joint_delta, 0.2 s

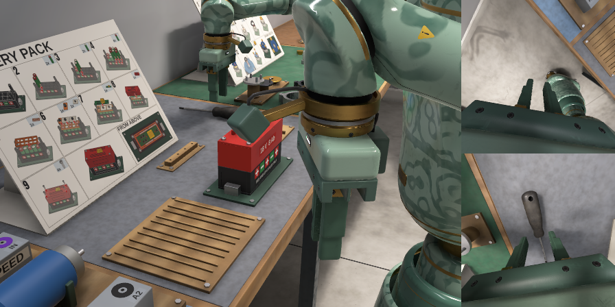R joints 98 53 -88 92 -127 107 26, 550 -312 55, 0 0 -100, 35 94 0, 42. L joints 91 96 -61 114 148 -133 77, 365 486 176, 0 0 -100, 14 -99 0, 21. Torso joints 239. Base. Camera 426 915 467, 7 -90 -42, -100 -7 0

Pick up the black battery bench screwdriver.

R500500500501500500502500 B500500500
